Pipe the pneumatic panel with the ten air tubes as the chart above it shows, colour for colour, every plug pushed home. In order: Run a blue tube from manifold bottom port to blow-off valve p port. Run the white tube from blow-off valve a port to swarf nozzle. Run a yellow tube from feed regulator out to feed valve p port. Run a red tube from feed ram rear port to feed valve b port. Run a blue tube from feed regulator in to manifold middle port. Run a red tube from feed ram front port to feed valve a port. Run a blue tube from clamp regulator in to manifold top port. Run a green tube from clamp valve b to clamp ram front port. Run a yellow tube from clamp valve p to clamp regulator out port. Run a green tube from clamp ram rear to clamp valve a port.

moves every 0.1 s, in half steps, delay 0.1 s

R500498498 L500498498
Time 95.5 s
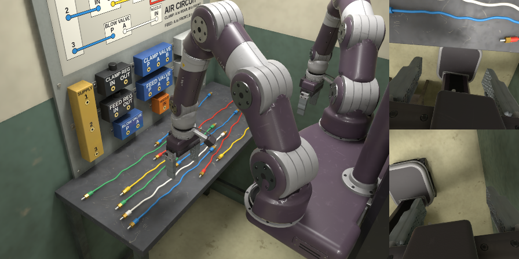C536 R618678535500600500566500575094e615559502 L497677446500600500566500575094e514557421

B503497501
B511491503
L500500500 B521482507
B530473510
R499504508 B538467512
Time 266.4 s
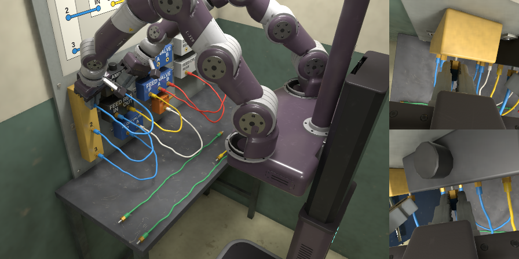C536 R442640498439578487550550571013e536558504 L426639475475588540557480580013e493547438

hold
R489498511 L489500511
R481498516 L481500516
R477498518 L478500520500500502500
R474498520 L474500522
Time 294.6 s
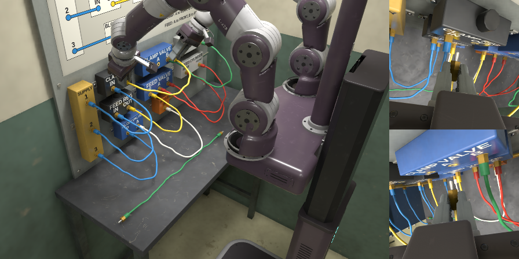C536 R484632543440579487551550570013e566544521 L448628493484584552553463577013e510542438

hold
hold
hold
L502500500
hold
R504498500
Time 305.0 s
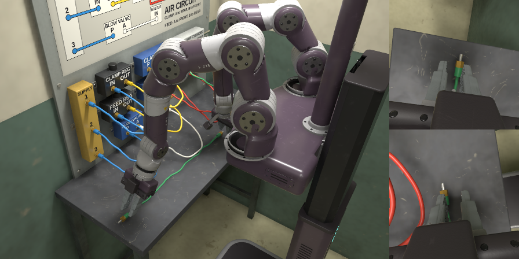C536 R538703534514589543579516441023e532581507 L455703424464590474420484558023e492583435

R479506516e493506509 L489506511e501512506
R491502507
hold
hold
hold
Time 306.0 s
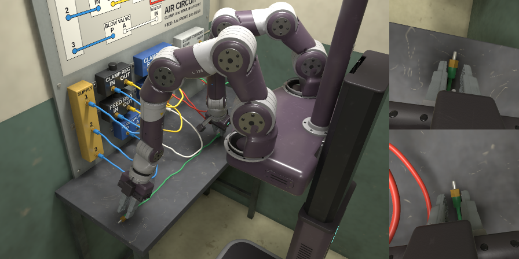C536 R534710537514589542578516440023e529588511 L452709426464590474420485558023e489590438

R502516498 L502516500
R504508500
L504500500
L502500500
R502500500500500500477 L502500500500500500477
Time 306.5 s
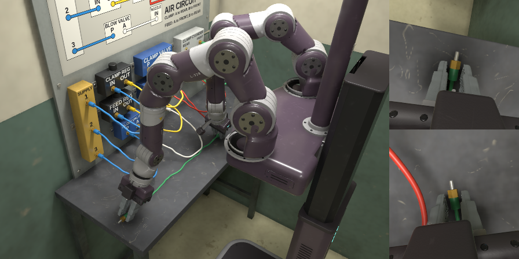C536 R534713537514589542578516440023e528592511 L452712426464590474420485558023e489593438

hold
L500500500500500502500
hold
hold
hold
R508494495 L502494500
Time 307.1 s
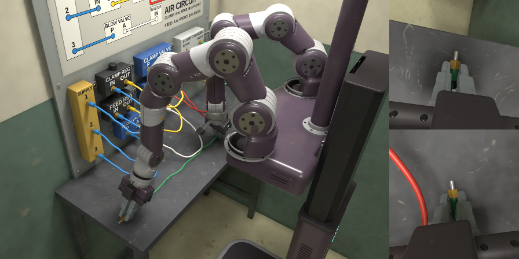C536 R534713537514589542578516440013e528592511 L452713426464590474420485558013e489593438

R515488489 L504488498
R526478478 L508478495
R536470471 L510470495
R541464466500498500500 L513466493500502500500
R541456466498496500500 L517464493
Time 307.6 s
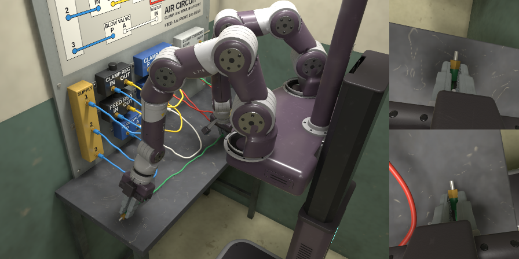C536 R541707531513589543579517440013e532585505 L454707425464590475420484558013e491588436

R534442471498490500500 L525466490500506500500
R522428478500480502500 L533472485502512500500
R511414487500472504500 L543476482502518500500
R506406496498468504500 L549478484502520500500
R504410504498468502500 L550472496504522498500
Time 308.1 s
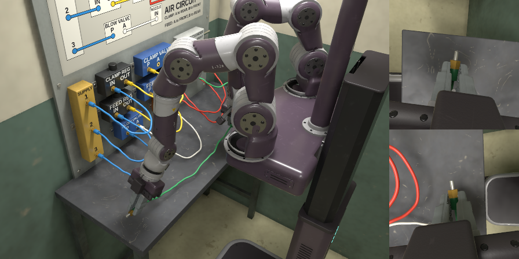C536 R545689525503590543587519455013e542570500 L462700422461590480427483566013e499581432

R503418512498468502500 L549464512507524493500
R504432522496470504500 L545452534509526489500
R505444530492474505500 L541442555509526485500
R505452538490478503500 L540434569511526483500
R505458540490478503500 L536432575512526481500
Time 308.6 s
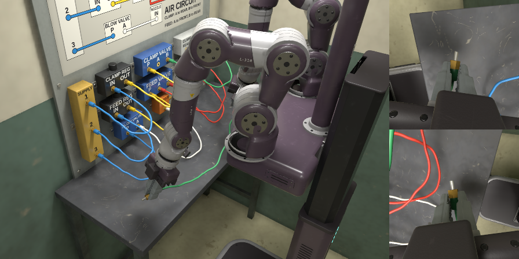C536 R546669530488592537596521479013e562549505 L474688430465594495443483580013e512569429

R505464534492482503500 L530440568511524483500
R504470528494486502500 L527450556509520485500e505448514
R504472524496486502500e543482506 L524454550509518487500e519458506
R504466528494484502500 L527446558511520485500
R509462533490480503500 L534432573513526483500
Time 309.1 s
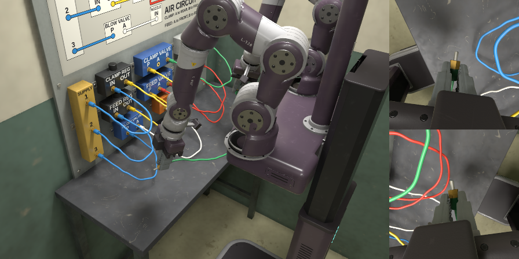C536 R547659539480594526597522495013e580540511 L482671448480597510460482590013e519551433

R509458539490480503500 L539426579512528481500
R508458542490480503500 L539424581512528479500
R507458538490478503500 L539424579514528479500
R507458538490478503500 L539426579514528481500
R501460540492478503500 L531430582515528485500
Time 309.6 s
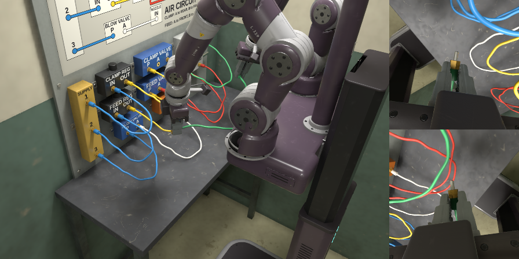C536 R549649549473595513596526511013e587535512 L492653466498598521478479595013e528542432

R492464543496476504500 L519436583513528489500
R476468550501474506500 L499448586514528499500
R463470557505472510500 L481460588513528509500
R451474558507470511500 L470470591513528517500
R445476561511470513500 L462474592516526523500
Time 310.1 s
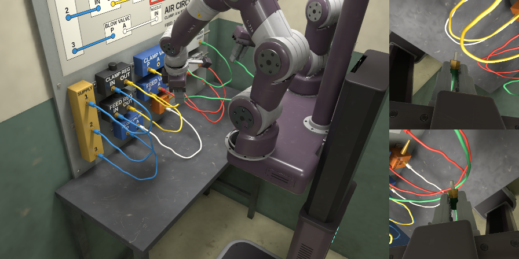C536 R543640562466594504589531534013e587535517 L493640488505595530504470595013e529540435

R443474561511470515500 L458474592516526525500
R443474561511470515500 L458474592514526525500
R443474561513468515500 L458474592514526525500
R443474559513468515500 L460474592516526525500
R446476555511472513500 L461474588514526523500
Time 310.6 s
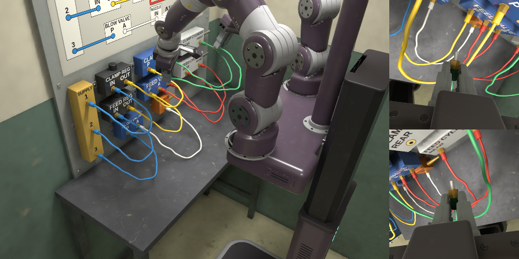C536 R526633581453588501568536564013e580541531 L480633515492590542537464586013e522543446

R452478550509474511500 L467476579514524521500
R463482537507480509500 L475482560511518517500
R478488522507488507500 L483486540509510511500
R489492509504494506500 L494490521504506506500
hold
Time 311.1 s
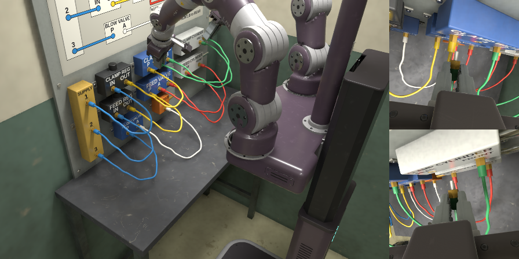C536 R518629590447585497554536576013e577545539 L474629529487586549553464577013e519546452

L500496500502500502500
hold
R500498498
hold
hold
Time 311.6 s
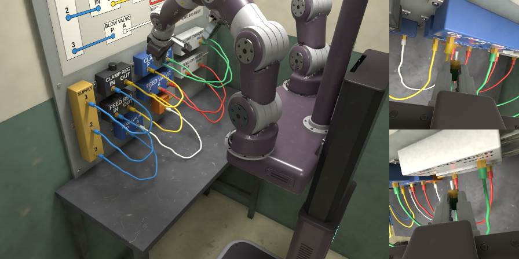C536 R517629590446584497553536576013e576545539 L474629529486585550554464576013e519546452

R502496496 L502498496
hold
R500496496 L500498496
R500498496 L500498496
hold
hold
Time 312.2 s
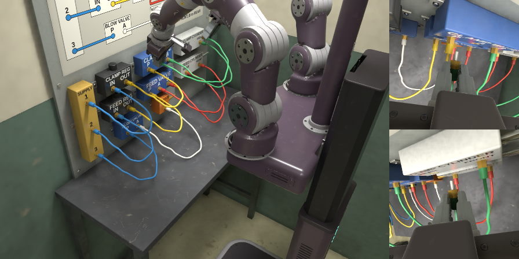C536 R517629590446584497553536576013e576545539 L474629529486585550554464576013e519546452

R495504488 L508504505
R488512479 L515512517
R479520468 L522518528
R473526460 L527522536
R470528458500500498500 L529526538
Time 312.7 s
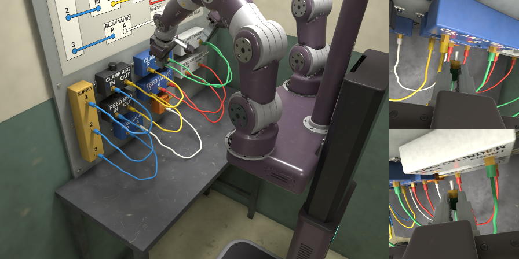C536 R515632586447584497554536576013e575545538 L476631533486586550553464576013e519547455

R471526460 L529526538
R471522468 L521520534
R474516480 L508514527
R481510494 L497508516
R488504503 L493504509
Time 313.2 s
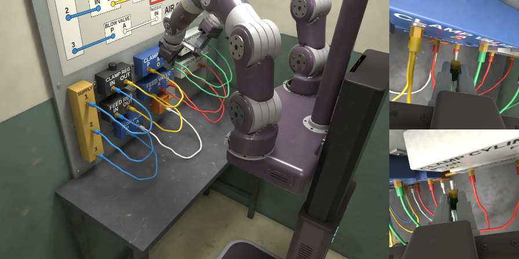C536 R506640578447585497554536576013e569548536 L482638544487586550554464576013e518552464

R496498500498500500500
R500496498
hold
hold
hold
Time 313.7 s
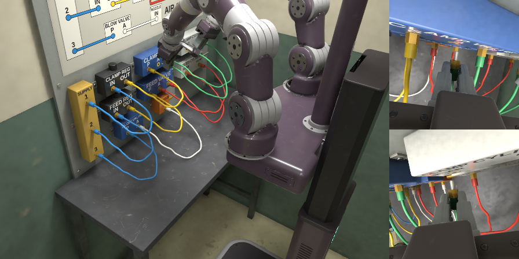C536 R505640579447585496554537576013e569548537 L481639545486585550554464576013e518553464

R502498506 L492500495
R503496512 L485502493
R499496510 L486502495
R494498504 L490500499
R494500502 L494500502
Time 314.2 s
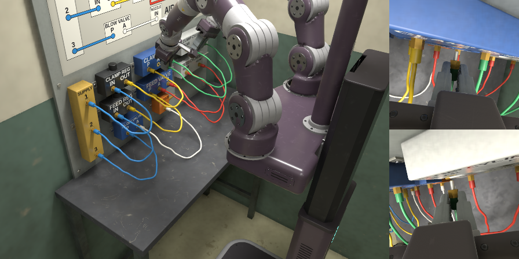C536 R505640581448585496554537576013e569549538 L478639544487585550553464576013e517553465

R494500502 L494500502
R492500503 L494500502
R490500503 L490500505
R489498507 L487500507
R487498509 L483500511
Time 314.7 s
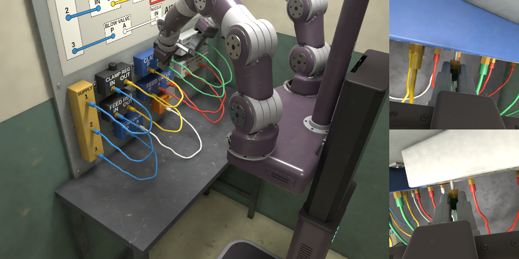C536 R503640582447585496554537576013e567550540 L477639545487586550554464576013e515554466

R489500507 L487502507
R492500505
hold
hold
R489498509 L487502507
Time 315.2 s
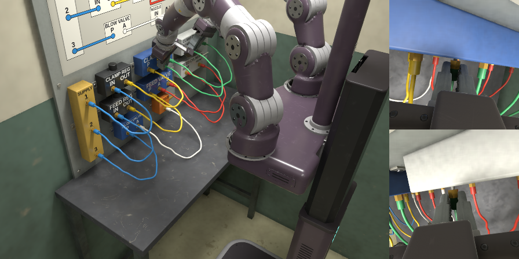C536 R502640583448585496554537576013e566551540 L476639546487585550554464576013e514555467

R481498514 L479502512
R475500516 L475502516
R471500518 L471502518
R471500518504502504500 L473502518
hold
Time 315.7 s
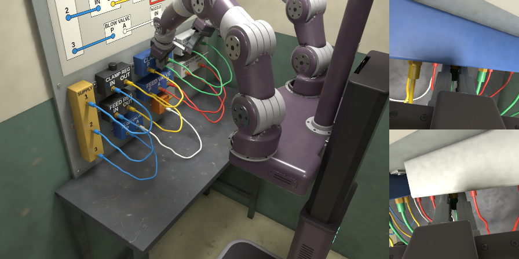C536 R501640584448585495553537576013e564553542 L474639547488586549554464576013e513557468

hold
R491498507 L488502505
R502498498 L500502498
R506498496 L504502496
hold
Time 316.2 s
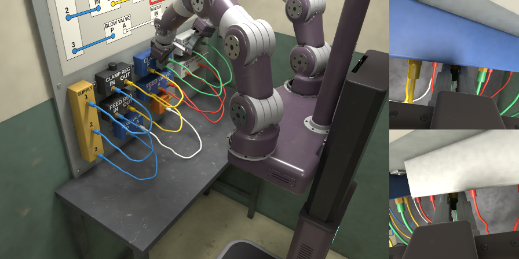C536 R501640584447585496553537576013e566552541 L474639547487585550554464576013e514556467

R500498498 L500500498
R496498500 L496500500
hold
L496500500
hold
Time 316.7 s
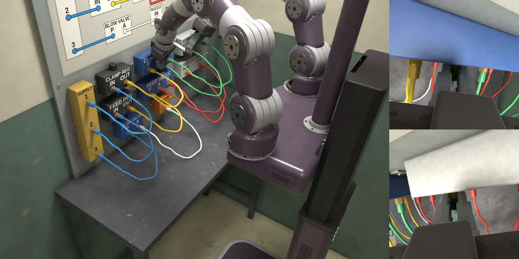C536 R501640584447585496554536576013e566551541 L474639547487585550554464576013e514556467

hold
R498498500500500500513 L496500500500500500513
hold
hold
L502500498
R506492496 L501496494
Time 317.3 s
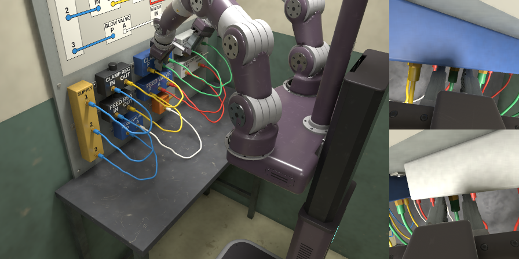C536 R500640584447585496554536576026e566551541 L474639547487586550554464576026e514556467

R510486497 L503486490
R518472498500500500509 L506472481500500500509
R530458497 L511458469
R542448494500500500514 L517448458500500500523
R553446487 L522444450
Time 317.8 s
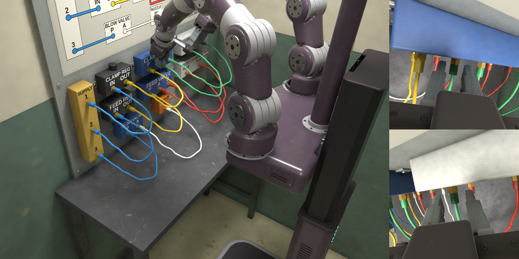C536 R504635585447585496554537576035e569548539 L475634544487586550554464576026e516552463

R559446487500500500514 L527446445500500500537
R563448487 L533448441
R565450486500500498507 L533448441500500500514
R563452485 L531450441
R553460487 L526460450498500498500
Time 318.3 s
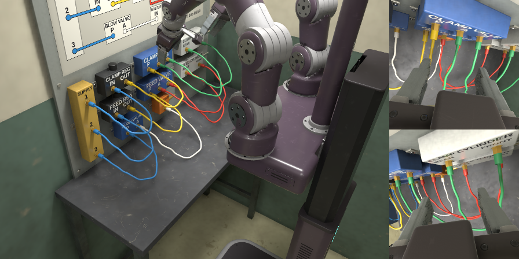C536 R522619582447585497554536576070e583538528 L483619528486585551554463576070e527540445

R537472491e513494489 L517472464e518476470
R522484494e511494489 L510484479e509484485
Re503498494 Le504494496
hold
hold
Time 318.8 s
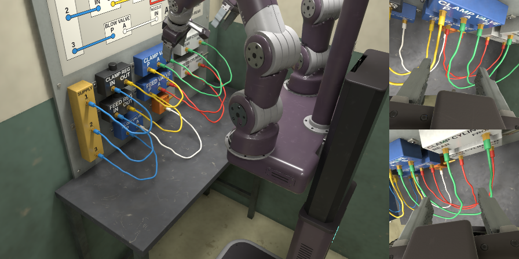C536 R529614580447585497554536576070e586537524 L487614522487585550553464576070e530537440

hold
hold
hold
R502498498
hold
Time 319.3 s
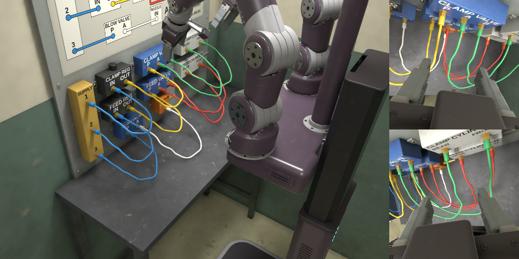C536 R529614580448585497554536576070e586537525 L487614522487586550553464576070e530537440

hold
hold
hold
hold
hold
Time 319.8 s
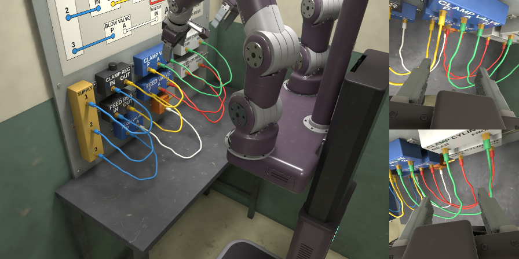C536 R529614580448585497554536576070e586537525 L487614522487586550553464576070e530537440

done
